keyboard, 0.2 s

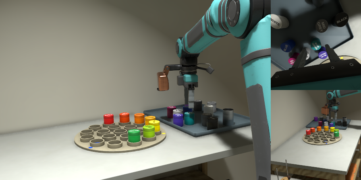R 204 272 1208, 0 100 0, 5 0 -100, 60. Camera 362, -1 17 99, 100 5 0

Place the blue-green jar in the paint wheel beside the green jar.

> f17
